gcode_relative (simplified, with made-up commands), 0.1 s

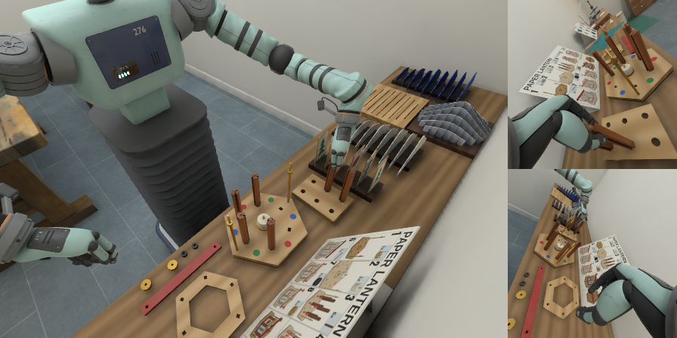R 460 -318 291, 0 0 -100, 64 77 0, 16, tips 13 20 104, 13 60 105, 5 36 62. L 567 257 152, -1 0 -100, -49 87 1, 6, tips 13 -26 105, 13 -52 105, 6 -37 61. Base. Camera 785 -234 689, -51 44 -74, 70 71 -7

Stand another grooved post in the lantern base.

T2 G91 G1 X0.1 Y-0.2 Z4.2 A0.0 B0.0 C0.0 S0.0
T2 M100 (thumb) 0.2 -1.4 -0.2
T2 M100 (index) 0.7 0.9 -0.3
T2 M100 (middle) 0.0 -0.1 -1.3
